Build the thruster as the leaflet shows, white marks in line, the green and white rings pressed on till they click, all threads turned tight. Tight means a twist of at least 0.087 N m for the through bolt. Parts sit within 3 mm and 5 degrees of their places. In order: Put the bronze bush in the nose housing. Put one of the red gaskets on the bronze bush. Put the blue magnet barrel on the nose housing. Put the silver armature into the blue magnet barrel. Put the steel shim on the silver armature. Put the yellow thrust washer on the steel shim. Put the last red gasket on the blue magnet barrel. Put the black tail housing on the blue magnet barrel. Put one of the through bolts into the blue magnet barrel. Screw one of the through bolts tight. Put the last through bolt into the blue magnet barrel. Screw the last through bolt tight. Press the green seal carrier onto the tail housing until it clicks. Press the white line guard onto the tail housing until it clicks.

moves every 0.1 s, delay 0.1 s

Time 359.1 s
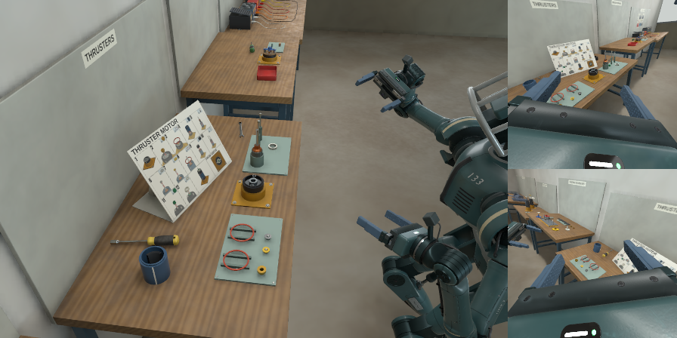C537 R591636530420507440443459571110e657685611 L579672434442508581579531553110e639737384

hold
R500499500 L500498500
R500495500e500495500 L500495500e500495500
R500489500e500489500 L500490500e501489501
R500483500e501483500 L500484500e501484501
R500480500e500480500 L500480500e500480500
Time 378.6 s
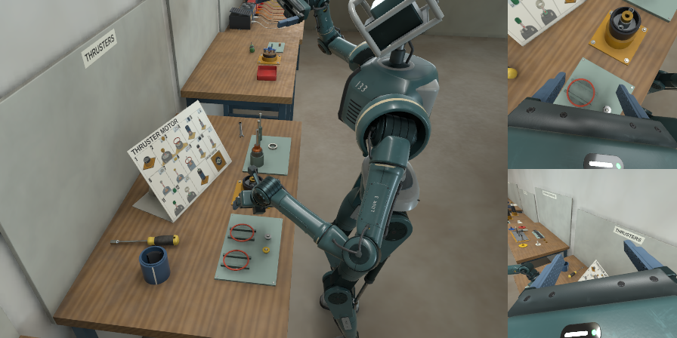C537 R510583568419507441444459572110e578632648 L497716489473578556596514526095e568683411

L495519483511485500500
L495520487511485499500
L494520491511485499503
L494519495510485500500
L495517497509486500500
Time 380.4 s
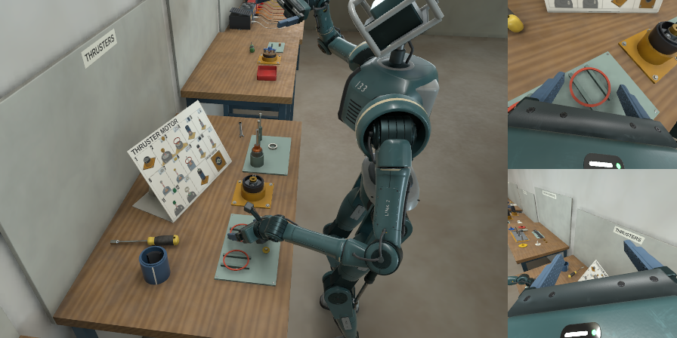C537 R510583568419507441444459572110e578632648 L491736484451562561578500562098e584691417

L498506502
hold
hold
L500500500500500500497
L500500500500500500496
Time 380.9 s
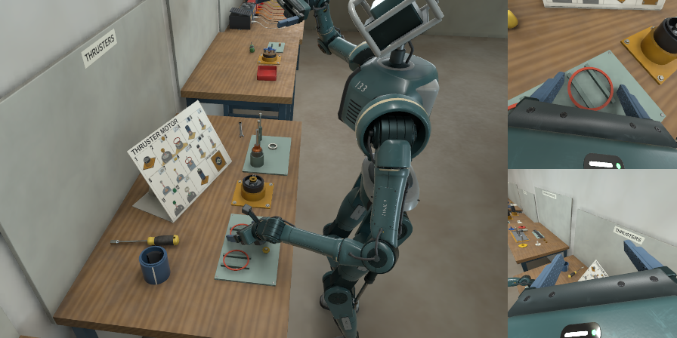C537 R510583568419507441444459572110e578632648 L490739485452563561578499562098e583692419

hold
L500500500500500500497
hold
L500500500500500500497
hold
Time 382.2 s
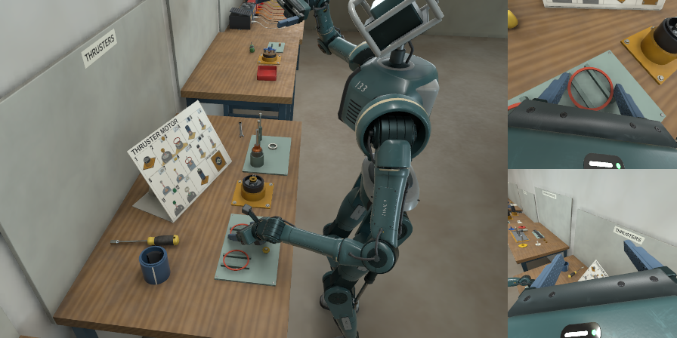C537 R510583568419507441444459572110e578632648 L490739486452563561578499562083e583692419

L501482505500502500500
L502475515500506500500
L503471527501510500500e487501504
L505470537500512501500
L507471545500513501500
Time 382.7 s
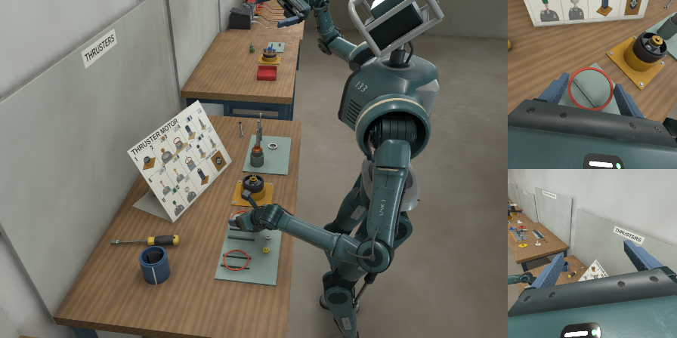C537 R510583568419507441444459572110e578632648 L491727494458563566584499554083e580692419

L507475549500512500500
L508480551500511500500
L509486552500510500500
L509491553501509500500
L510498552501508500500
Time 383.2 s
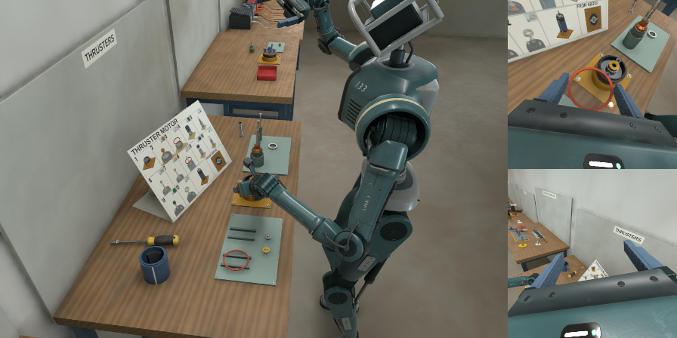C537 R510583568419507441444459572110e578632648 L495716520472563573594500535083e568695430

L510505549500507500500
L510512539500506500500
L508515525500504500500
L505511512
hold
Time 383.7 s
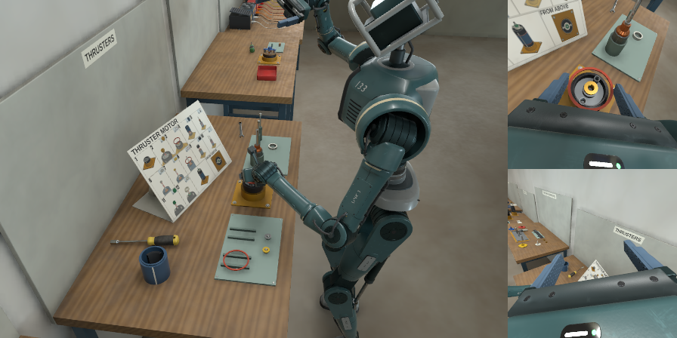C537 R510583568419507441444459572110e578632648 L500721541480563575597500525083e562698444

hold
hold
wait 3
L499506500
L498511500499501500500
L499510500
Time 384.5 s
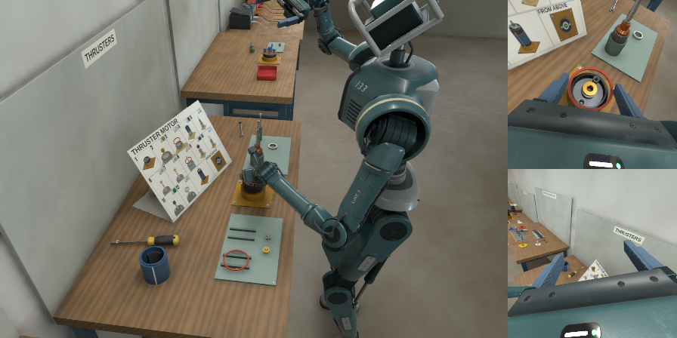C537 R510583568419507441444459572110e578632648 L500722541480562575597500526083e562698445

L499506500e503502504
L500505500e504502504
L500505500e502501501
hold
hold
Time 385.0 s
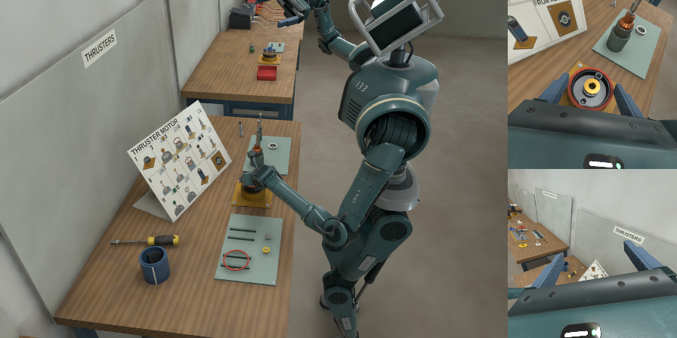C537 R510583568419507441444459572110e578632648 L499725541481563575597501525083e563699446

hold
L500502500499499499507
hold
L500501500500500500500
hold
L500497499
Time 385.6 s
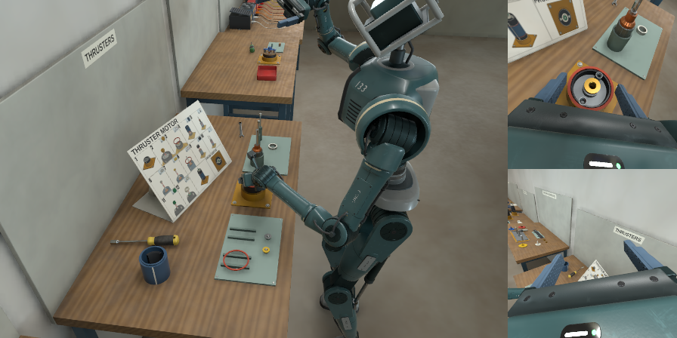C537 R510583568419507441444459572110e578632648 L499726541481563575597500525090e563699446

L500491500
L499490500500500500497
hold
L500499500500500500497
hold
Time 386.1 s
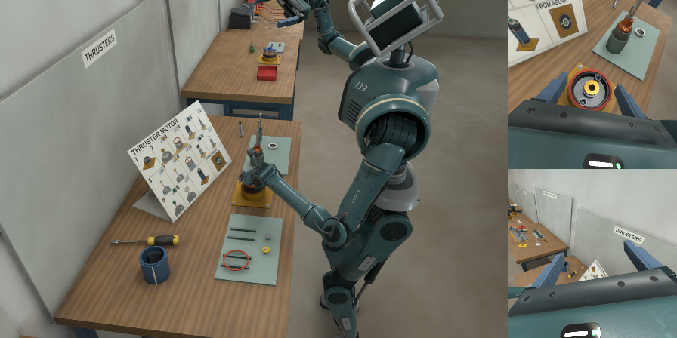C537 R510583568419507441444459572110e578632648 L499723541481563575597500525087e562698446

L501500500500500500497
hold
L500500500500500500497
hold
L500500500500500500497
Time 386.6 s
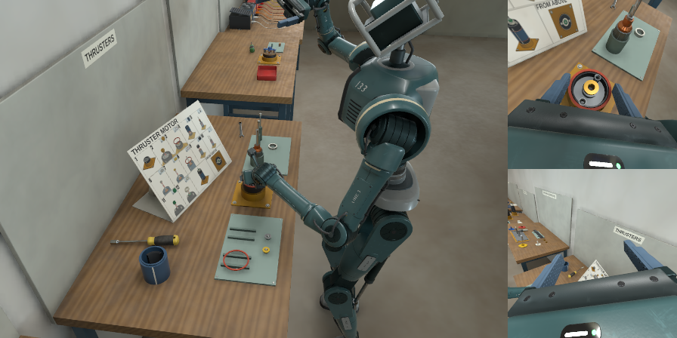C537 R510583568419507441444459572110e578632648 L499723541480563575597500525078e563698446

hold
L500503500
L500508500
L500511500
L500514500
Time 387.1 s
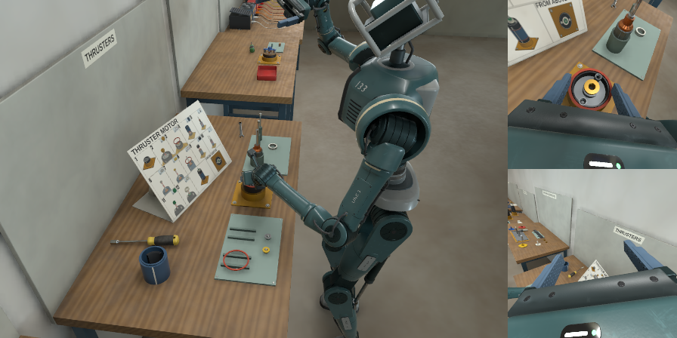C537 R510583568419507441444459572110e578632648 L499724541480563575597500525075e563698446

L501516499
hold
hold
hold
L501503498
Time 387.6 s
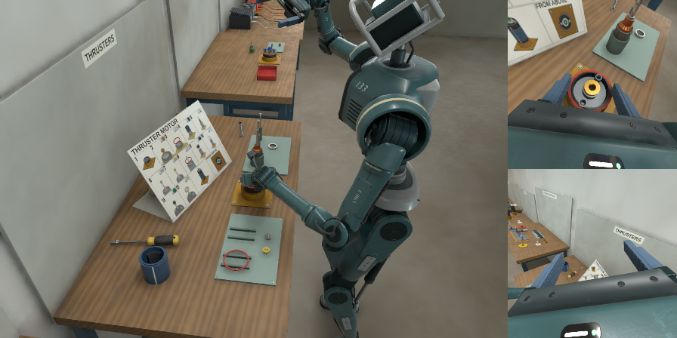C537 R511583568419507441444459572110e578632648 L499725542480561577597500525075e563699446

L501493496
L499483490498498500500
L497477482500496501500
L491480469500490500500
L483484459500485500503
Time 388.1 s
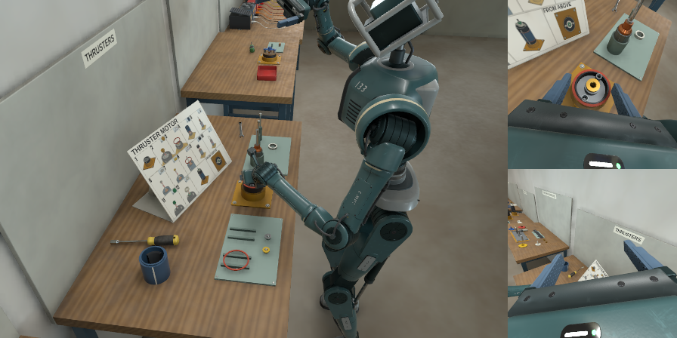C537 R510583568419507441444459572110e578632648 L499719537478563575596500528075e563698442

L477487452501482501500e516498479
L475488451501483502507e515498481
L473489450501483501500
L471491451501484501504
L470493451501485501500
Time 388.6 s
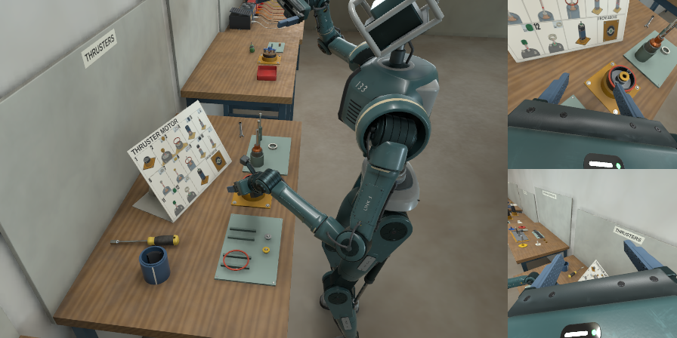C537 R510583568419507441444459572110e578632648 L487712512456561565583501555083e570696431

L470494450500485501505
L469495450500485501500
L468496451501485501505
L467498453501486501500
L467499454500486501505
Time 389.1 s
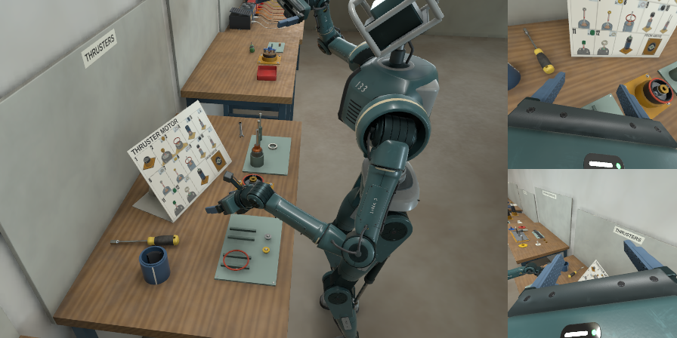C537 R510583568419507441444459572110e578632648 L471709485438559552565501576097e571693424

L466500453500486501500
L465502453500486501506e490498503
L464505455500485501500
L463507456500485501500
L462511459501484502500
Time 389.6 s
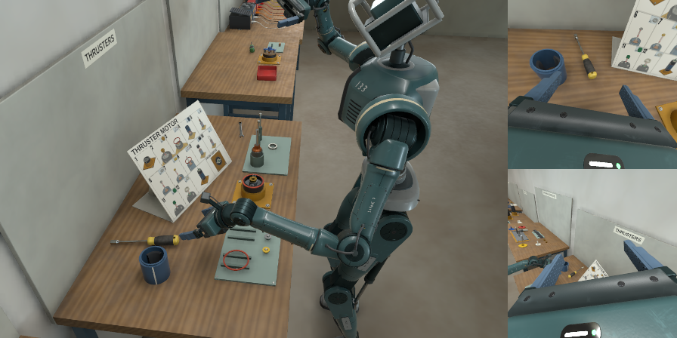C537 R510583568419507441444459572110e578632648 L453709461426558535543501590108e565691424

L464514463501484502500
L470516473500486501500
L476515483500488501500
L487510493
L496504498500498500500
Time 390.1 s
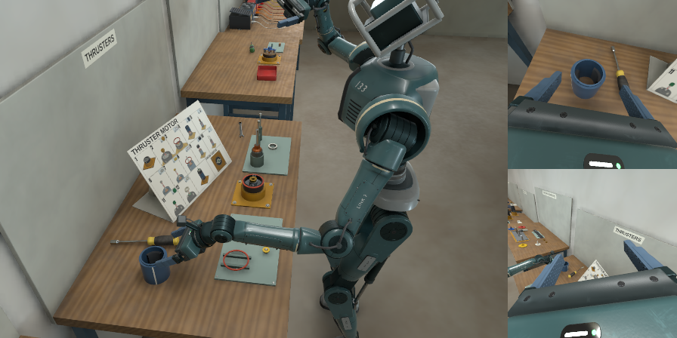C537 R510583568419507441444459572110e578632648 L435716443419556515518500598108e555690431

hold
hold
hold
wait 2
L494508501500499500500
L488515502
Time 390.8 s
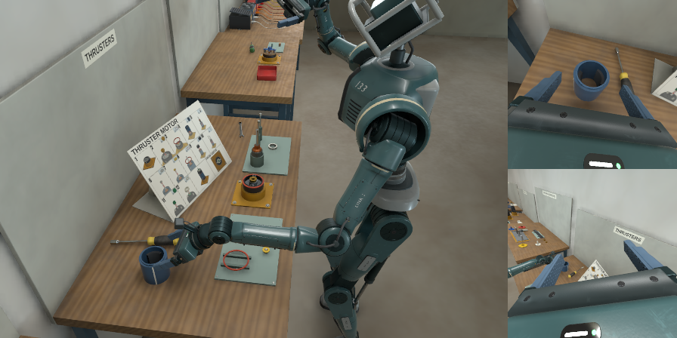C537 R510583568419507441444459572110e578632648 L434717443418556513516500599108e554690432

L484519503
L484520502
L486518502501500500500
L488516502
L489513501
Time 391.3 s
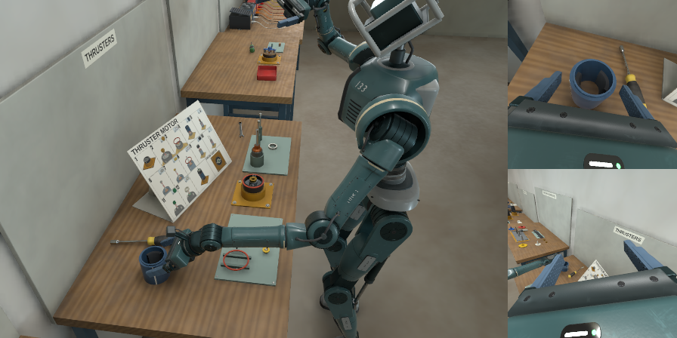C537 R510583568419507441444459572110e578632648 L426727444418556513516499599108e546687437

L492510501
L496505501
hold
hold
L500500500500499500460
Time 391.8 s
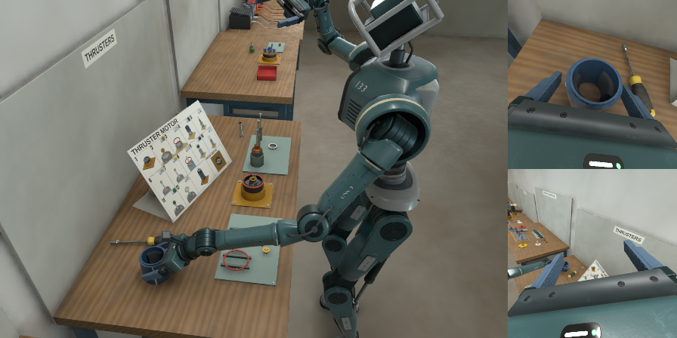C537 R510583568419507441444459572110e578632648 L423731445418556514516499599108e542684439

L500500500500499500460
L500500500500500500460
L500500499500500500460
L500500499500500500460
L500500500500500500460
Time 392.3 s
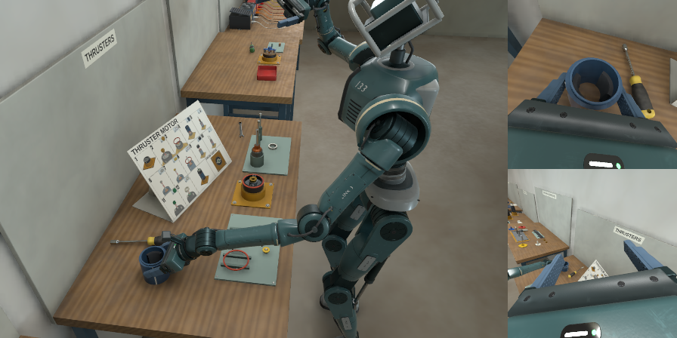C537 R510583568419507441444459572110e578632648 L423731445418556513515499599083e542684440

L500500500500500500490
L500500500500500500490
L500500500500500500490
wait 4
L500491501500501500500
L500482503500502500500
L500468510500508501500
L503459519500513502500
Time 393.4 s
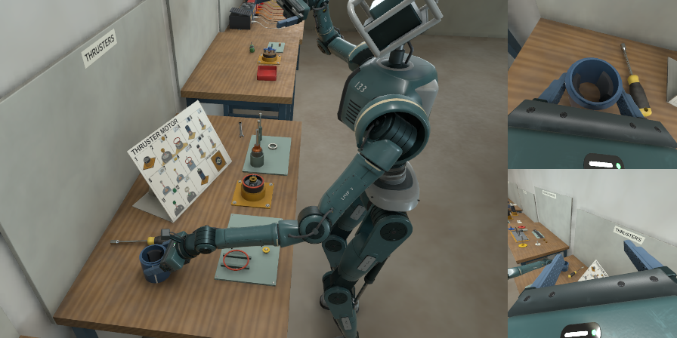C537 R510583568419508441444459572110e578632648 L423728446420557515518499598083e542685439

L508456525500517502500
L510458528501518501500e502496489
L512459531501519501500e500496492
L515463533501518502500e499496493
L518465534501518502500e500496493
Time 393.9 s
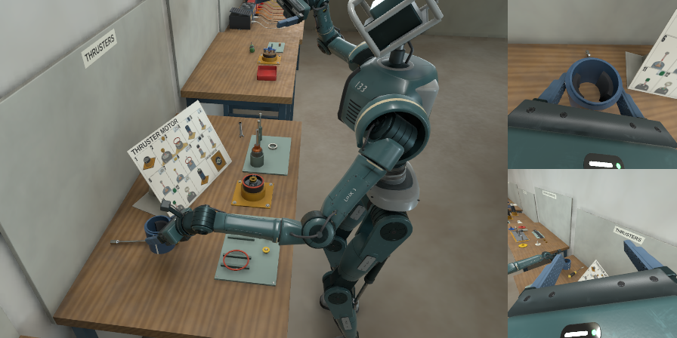C537 R510583568419507441444459572110e578632648 L429709460429557540548498588083e544683432

L520467536501519502500e499496494
L523469538501519502500
L525471539501519501500
L528474541501519501500
L530476542501519502500
